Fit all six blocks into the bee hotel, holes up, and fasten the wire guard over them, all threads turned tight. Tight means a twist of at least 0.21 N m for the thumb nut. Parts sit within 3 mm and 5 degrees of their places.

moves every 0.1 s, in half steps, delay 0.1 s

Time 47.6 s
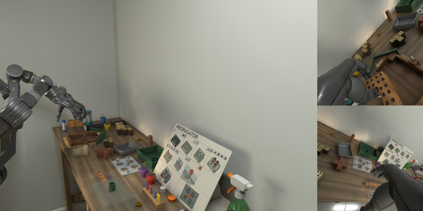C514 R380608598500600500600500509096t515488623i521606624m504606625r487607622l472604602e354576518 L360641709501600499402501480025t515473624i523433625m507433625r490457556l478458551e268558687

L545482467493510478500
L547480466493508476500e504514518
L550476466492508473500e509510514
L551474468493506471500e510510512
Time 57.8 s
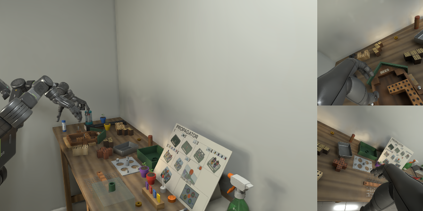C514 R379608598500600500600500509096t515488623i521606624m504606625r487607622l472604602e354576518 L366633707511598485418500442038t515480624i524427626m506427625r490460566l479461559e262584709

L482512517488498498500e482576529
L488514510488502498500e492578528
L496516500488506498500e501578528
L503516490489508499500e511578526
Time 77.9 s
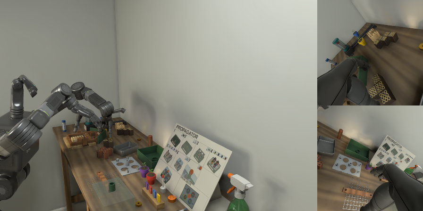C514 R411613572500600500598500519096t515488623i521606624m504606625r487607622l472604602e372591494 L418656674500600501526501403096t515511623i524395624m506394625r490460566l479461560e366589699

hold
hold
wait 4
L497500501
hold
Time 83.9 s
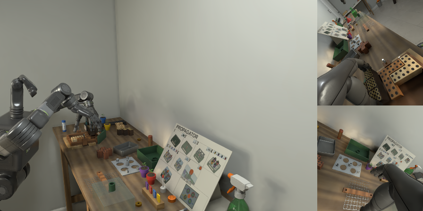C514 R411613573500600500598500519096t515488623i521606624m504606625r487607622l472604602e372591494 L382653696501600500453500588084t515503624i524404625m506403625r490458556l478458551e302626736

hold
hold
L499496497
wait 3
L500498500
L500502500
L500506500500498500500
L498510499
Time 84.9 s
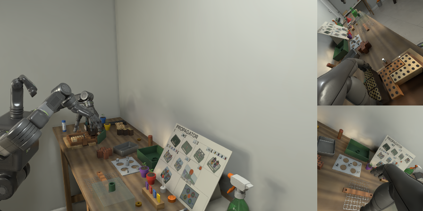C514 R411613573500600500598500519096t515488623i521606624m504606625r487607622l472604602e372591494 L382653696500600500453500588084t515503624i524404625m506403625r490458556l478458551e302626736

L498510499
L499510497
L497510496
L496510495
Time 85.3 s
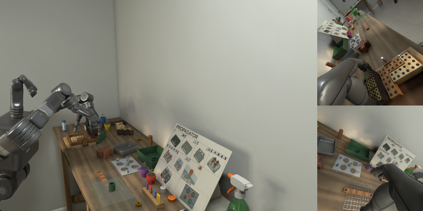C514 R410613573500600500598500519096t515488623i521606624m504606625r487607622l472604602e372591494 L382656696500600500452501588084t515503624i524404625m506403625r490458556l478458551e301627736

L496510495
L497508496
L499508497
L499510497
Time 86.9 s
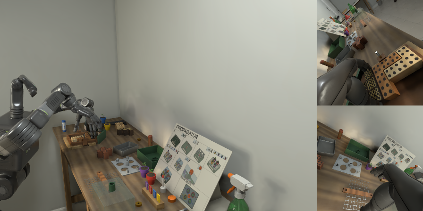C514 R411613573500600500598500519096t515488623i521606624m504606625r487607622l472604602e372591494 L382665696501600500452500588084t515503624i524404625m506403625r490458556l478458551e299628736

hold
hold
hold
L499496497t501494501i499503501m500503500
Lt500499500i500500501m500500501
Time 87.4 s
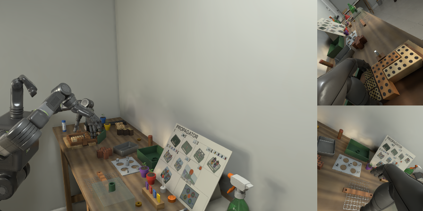C514 R410613573500600500598500519096t515488623i521606624m504606625r487607622l472604602e372591494 L382666696501600500452500588084t515503624i524404625m506403625r490458556l478458551e299628736

Lt500501500i500499500m500499500
L499496497t500501500i500499500m500498500
Lt500502500i500498499
Lt500502500i500497500m500497500
Lt500505500i500495500m500495500r500500503l500500502
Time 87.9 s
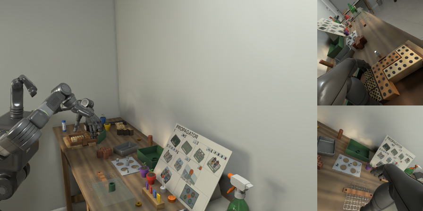C514 R410613573500600500598500519096t515488623i521606624m504606625r487607622l472604602e372591494 L382666696501600500452500588091t515506624i524400625m506400625r490458556l478458551e299628736

Li500496500r500501504l500501503
Lr500502507l501502506
hold
L498486499r500500504l500500503
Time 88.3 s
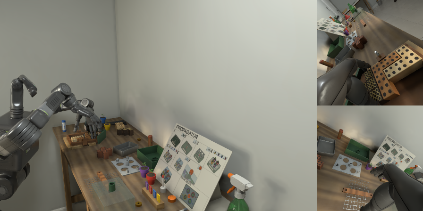C514 R410613573500600500598500519096t515488623i521606624m504606625r487607622l472604602e372591494 L382666696501600500452500588096t515510623i524396625m506396625r490460562l479460556e299628736

L498466499r500500502l500500502
L506442510500490500500r500500502l500500502
L520428531499470502500
L534432555498444504500t500491501i500505500m500505500r500500501l500501501
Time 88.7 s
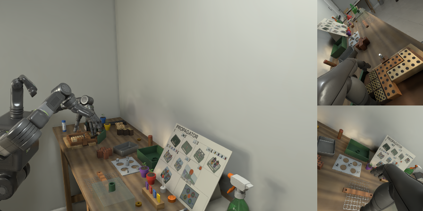C514 R410613573500600500598500519096t515488623i521606624m504606625r487607622l472604602e372591494 L383659697501600500449501586096t515510623i524396625m506396625r490460565l479460559e300628736

L543452573497424505500t500485501i500511500m500511500
L544474578496414503500t500486501i500512500m500512500
L544488578496410503500t500489500i500511500m500512500e492510498
L543494573495406502500t500488500i500512500m500512500e496508498
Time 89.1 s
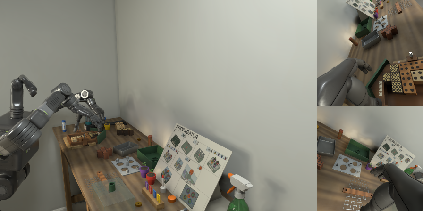C514 R410613573500600500598500519096t515488623i521606624m504606625r487607622l472604602e372591494 L392650713499600496410500544070t515495625i524410625m506410625r490460566l478461559e300627736

L540498569495406502500t500488500i500512500m500512500e501502498
L538498568496404500500t500500499i500502500m500504500e506494501
L535500566496406500500t500496500i500501500m500502500r500500499
L536500565496406498500t500500499i500503500m500502500r500500501
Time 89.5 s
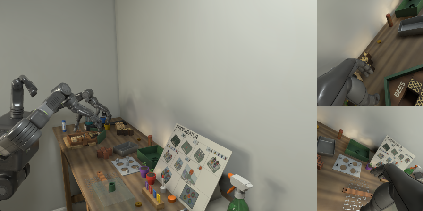C514 R410613573500600500598500519096t515488623i521606624m504606625r487607622l472604602e372591494 L399650726501600491402500482054t515487624i524418625m506419625r490460566l478461559e301627736

L537498563496406498500t500496500i500505500m500505500
L537498563497404496500t500497500i500505500m500505500r500500501
L536498565497404496500t500496500i500501500m500502500r500500499e555458495
L536500565497406496500t500499500i500502500m500501500r500500499e563452493
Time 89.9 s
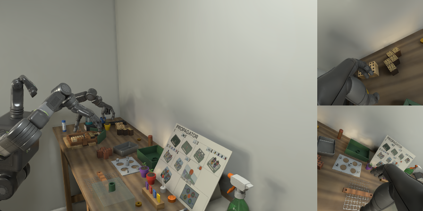C514 R411613573500600500598500519096t515488623i521606624m504606625r487607622l472604602e372591494 L406650737508599491426500433044t515483624i524423625m506424625r490460566l478461559e306623736

L538498568498406495500t500498500i500502500m500502500e575444488
L539500571500406496500t500500501i500501500m500501500
L543498573501408494500
L542506570501414494500t500501500m500499500
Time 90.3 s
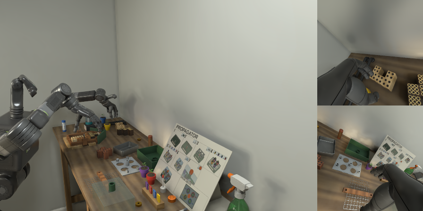C514 R411613573500600500598500519096t515488623i521606624m504606625r487607622l472604602e372591494 L415650753516599497486499401042t515482625i524425625m506425625r490460566l478461559e325611733

L540514565503426495500
L530522550502442496500
L517526532501460498500e557494474
L506522514501478498500
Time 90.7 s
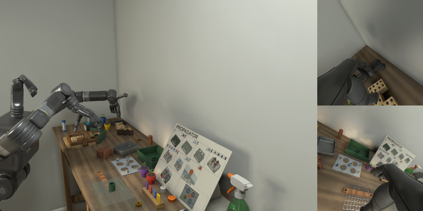C514 R411613573500600500598500519096t515488623i521606624m504606625r487607622l472604602e372591494 L422655764518598504527499404043t515482624i524425625m506424625r490460566l478461559e340608727

L501510503
L498500499502498501500
hold
hold
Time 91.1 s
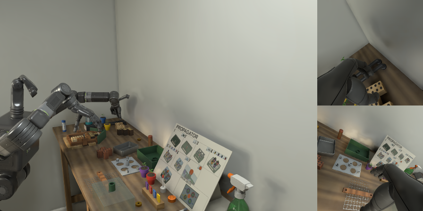C514 R410613573500600500598500519096t515488623i521606624m504606625r487607622l472604602e372591494 L422656765518598506531500405043t515482624i524425625m506424625r490460566l478461559e342608726

L499508497
L499520497
L498532499
L498536499
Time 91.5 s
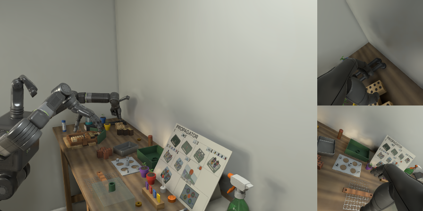C514 R411613573500600500598500519096t515488623i521606624m504606625r487607622l472604602e372591494 L422660765518598506531500405043t515482624i524425625m506424625r490460566l478461559e342610727

L498536499
L499530497t500497500i500503500m500503500
L499522497t500495500i500505500m500505500
L499512497t500495500i500505500m500505500
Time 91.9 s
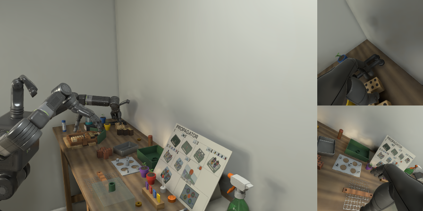C514 R411613573500600500598500519096t515488623i521606624m504606625r487607622l472604602e372591494 L422667765518598506531500405038t515480624i524427625m506427625r490460566l478461559e343612727

L498506499t500495500i500505500m500505500
Lt500496500i500505500m500505500
Lt500496500i500505500m500505500
Lt500495500i500506500m500505500
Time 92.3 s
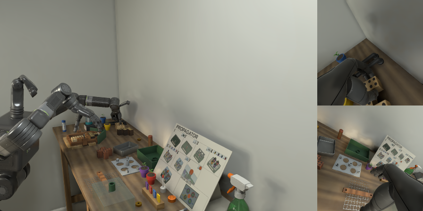C514 R411613573500600500598500519096t515488623i521606624m504606625r487607622l472604602e372591494 L422668765518598506531500405027t515475625i524433626m506433626r490460566l478461559e343613727

Lt500500499i500501500m500503500
Lt500495499i499502499m500502499
Lt501490497i499504498m500503498r500499498l501499498
Lt501486497i499505498m500504498r500500497
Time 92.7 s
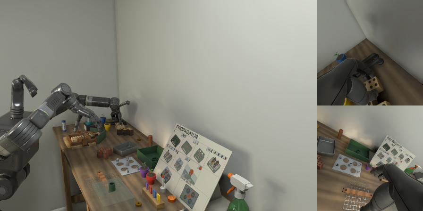C514 R411613573500600500598500519096t515488623i521606624m504606625r487607622l472604602e372591494 L422668765518598506531500405026t515475624i524434625m506434626r490460566l478461559e343613727

Lt501488497r500500497l501499497
L497486496i499506499m500505498r500500497
L497470496r500500497l500500498
L498442492r500500497l500500498
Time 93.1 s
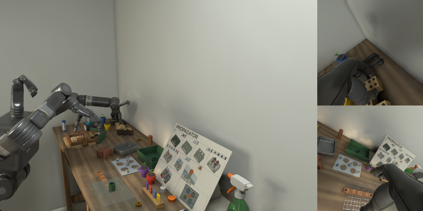C514 R411613573500600500598500519096t515488623i521606624m504606625r487607622l472604602e372591494 L422666765518598506531500405025t515474624i523434625m506434625r490460561l479460556e343612727

L496414482e497466494
L493398458r500499497l500499498e492458494
L489402428500498500500e489462494
L484422403r500499498l500499498e491470495
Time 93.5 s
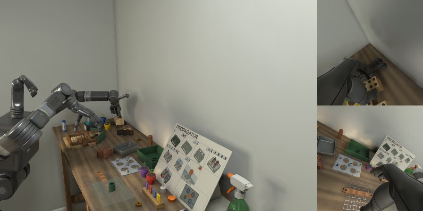C514 R411613573500600500598500519096t515488623i521606624m504606625r487607622l472604602e372591494 L421650758518598506531500405025t515474624i523434625m506434625r490459558l479459553e341605726

L483442389e491474495
L483462391r499499498l500499498e499478493
L487476402
L490486422
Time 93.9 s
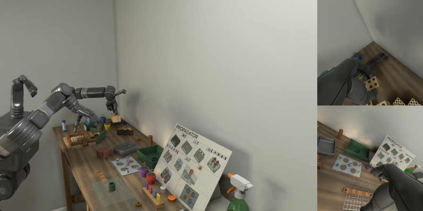C514 R411613573500600500598500519096t515488623i521606624m504606625r487607622l472604602e372591494 L418641738518598507532501405025t515474624i523434625m506434625r490458556l478458551e340601725

L492492443
L493496467
L495496484
hold
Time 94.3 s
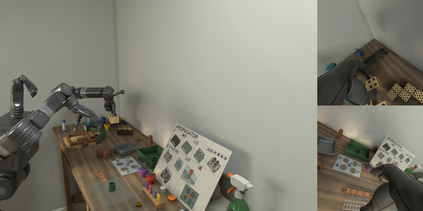C514 R411613573500600500598500519096t515488623i521606624m504606625r487607622l472604602e372591494 L417641731518598506532500405025t515474624i523434625m506434625r490458556l478458551e341600725

hold
B499499500
B495492500
L497496496 B488479500
B480465500
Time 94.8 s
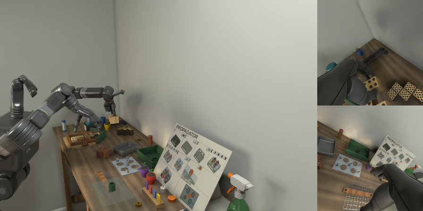C514 R410613573500600500598500519096t515488623i521606624m504606625r487607622l472604602e371591493 L417641730518598506532500405025t515474624i523434625m506434625r490458556l478458551e341600724

B475457500
B475458500
B481467500
B490483500
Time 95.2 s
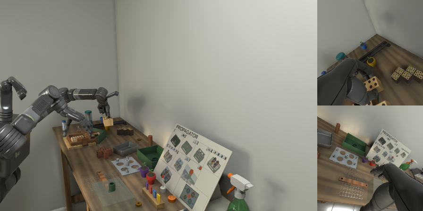C514 R400613551501600501598499519096t515488623i521606624m504606625r487607622l472604602e362591473 L407639709518598507531501405025t515474624i523435625m506434625r490458556l478458551e331600704

hold
hold
hold
hold
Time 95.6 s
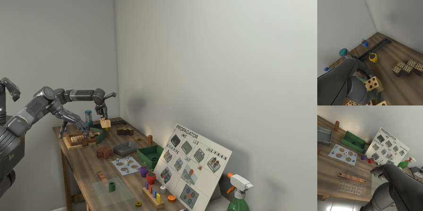C514 R401613553500600499598500519096t515488623i521606624m504606625r487607622l472604602e362591473 L407642710518598506532500405025t515474624i523435625m506434625r490458556l478458551e331601703

hold
hold
hold
hold
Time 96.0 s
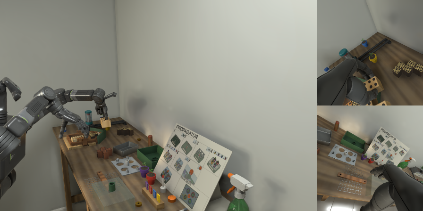C514 R400613551500600500598500519096t515488623i521606624m504606625r487607622l472604602e361591472 L407640708518598506532500405025t515474624i523435625m506434625r490458556l478458551e331600703

hold
hold
L475496496500498500500
L449498493
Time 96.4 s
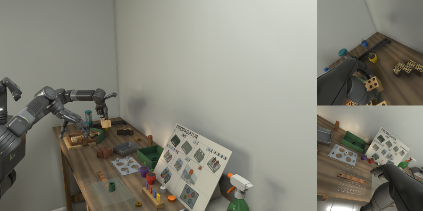C514 R400613551500600500598500519096t515488623i521606624m504606625r487607622l472604602e362591472 L407641709518598506532500405025t515474624i523435625m506434625r490458556l478458551e330601703

L411500493500494500500e438516530
L387500491499490502500e416500530
L376500490499488502500e406484522
L383500490498488504500e408476514
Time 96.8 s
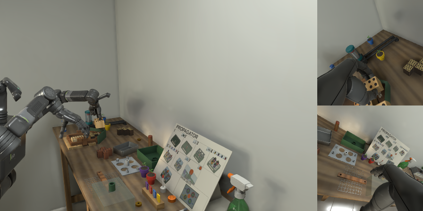C514 R400613551500600500598500519096t515488623i521606624m504606625r487607622l472604602e362591472 L390641708518598507536500407025t515474624i523435625m506434625r490458556l478458551e315601709

L401502490498490504500e424480507
L440502493e453486502
Le479492500
L496498498
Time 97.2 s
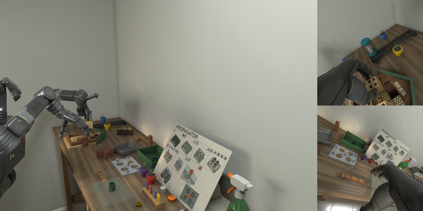C514 R400613551500600500598500519096t515488623i521606624m504606625r487607622l472604602e362591472 L374642706517598507541500409025t515474624i523435625m506434625r490458556l478458551e305599710

hold
hold
hold
hold
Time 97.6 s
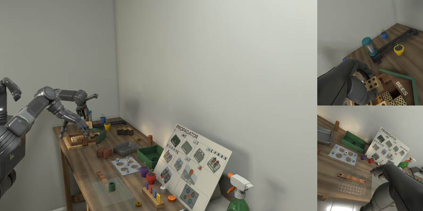C514 R400613551500600500598500519096t515488623i521606624m504606625r487607622l472604602e362591472 L374642706516599507541500409025t515474624i523435625m506434625r490458556l478458551e305599710

hold
L501496498
L504496497 B499499502
L509496496500502500500 B499498504
L513496493 B498497507
L517496493500504500500 B498497509
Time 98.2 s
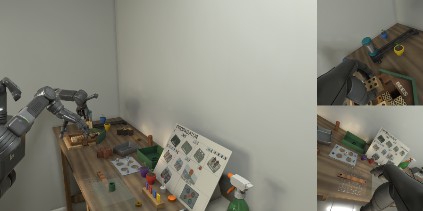C514 R400613552500600500598500520096t515488623i521606624m504606625r487607622l472604602e362591472 L374642706516599507541500409025t515474624i523435625m506434625r490458556l478458551e305597709

L523498494500504500500 B497496511
L528496495501506498500 B497495513
L532496490501506498500 B496494515
L538494489501508498500 B496494516
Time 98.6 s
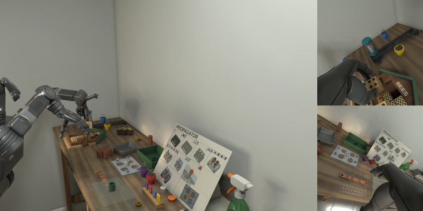C514 R400613553500600500597500523096t515488623i521606624m504606625r487607622l472604602e364591473 L374642707515599507541500409025t515474624i523435625m506434625r490458556l478458551e303595707

L540496489500508500500e532474483 B496493518
L544496490498508499500e535474482 B496493520
L547496489498508499500e537476481 B495492521
L551496489500510500500 B494492522
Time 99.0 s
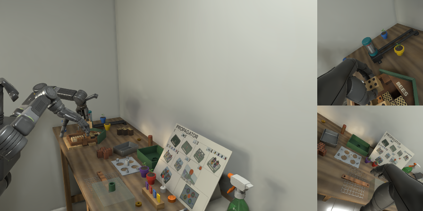C514 R400613556500600500596500528096t515488623i521606624m504606625r487607622l472604602e369591474 L374642707516599507541500409025t515474624i523435625m506434625r490458556l478458551e301590700

L552496487500510500500 B494491523
L553494485501510498500 B494491524
L557496487501510498500 B494490525
L559498486500512500500 B494490525
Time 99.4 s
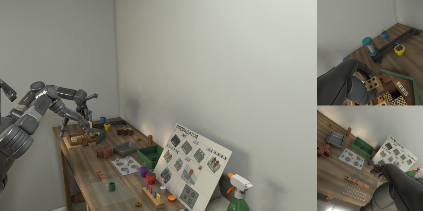C514 R398613560500600500594500534096t515488623i521606624m504606625r487607622l472604602e374591476 L373642707516599507541500409025t515474624i523435625m506434625r490458556l478458551e299587694

L559498486500512500500 B494490526
L558496486500512500500e548488478 B494490525
L557496487501510498500e546488477 B494490525
L557494487499510497500 B494491525
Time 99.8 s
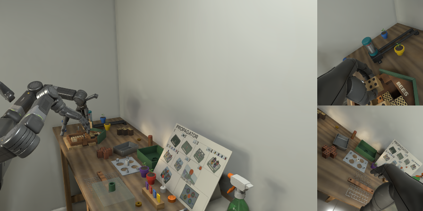C514 R397613564500600500591500541096t515488623i521606624m504606625r487607622l472604602e379591478 L374642707515599507541500409025t515474624i523435625m506434625r490458556l478458551e299585686

L555496486498510499500 B494491524
L554496488500510500500 B494491523
L551498489500510500500 B494491523
L550496488501510498500 B495492522
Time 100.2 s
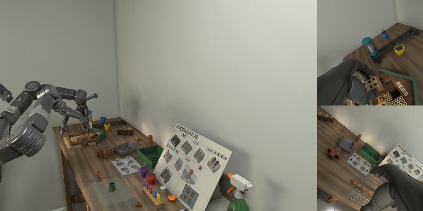C514 R396613567500600500588500547096t515488623i521606624m504606625r487607622l472604602e383591481 L373642707515599507541500409025t515474624i523435625m506434625r490458556l478458551e298585680

L544496490501510498500 B495492520
L541498490501508498500 B496493518
L540496489500508500500 B496493517
L536496492500506500500e534498484 B496494516
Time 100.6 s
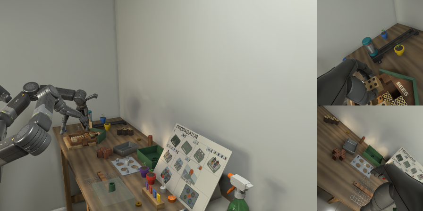C514 R395613570500600500585500552096t515488623i521606624m504606625r487607622l472604602e386591482 L373642707516598507541500409025t515474624i523435625m506434625r490458556l478458551e297585676

L531498494500506500500 B496495514
L524496493 B497496512
L519496494501504498500 B498496510
L518498496 B498497508
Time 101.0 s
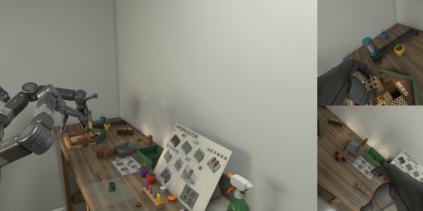C514 R393613572500600500583500556096t515488623i521606624m504606625r487607622l472604602e389590484 L373642707516598507541500409025t515474624i523435625m506434625r490458556l478458551e298585671

L514498496500504500500 B499498505
B499499503
hold
L498496499
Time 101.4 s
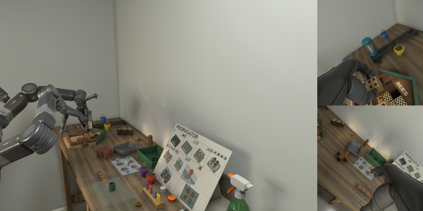C514 R393613572500600500582500557096t515488623i521606624m504606625r487607622l472604602e389590485 L373642707516599507541500409025t515474624i523435625m506434625r490458556l478458551e298586670

hold
hold
Lt502489498i500505498m499505498r500499500
hold
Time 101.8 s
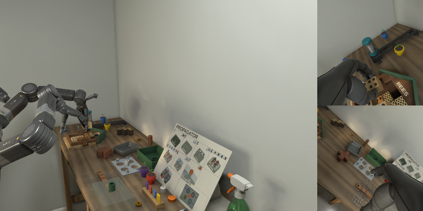C514 R393613572500600500582500557096t515488623i521606624m504606625r487607622l472604602e389590485 L373642707516598507541500409025t515474624i523435625m506434625r490458556l478458551e298586670

hold
L480498496e484506512
L457500495500498500500e463514526
L422506492497494501500e432528543
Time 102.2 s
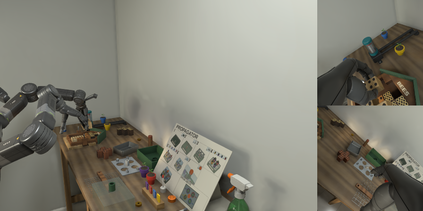C514 R393613572500600500582500557096t515488623i521606624m504606625r487607622l472604602e389590485 L370642706516598507541500409025t516474624i524435625m506434625r490457556l478458551e294587672

L400512492496490503500
L398526491496490503500
L421538492499492502500
L454542493
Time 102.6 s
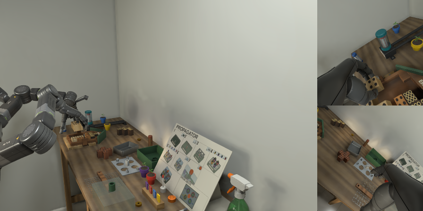C514 R393613573500600500582500557096t515488623i521606624m504606625r487607622l472604602e389591485 L352647705515599507547499411025t516474624i524435625m506435625r490457556l478458551e279592680

L480534496499498502500
L495518497
L498506499
hold
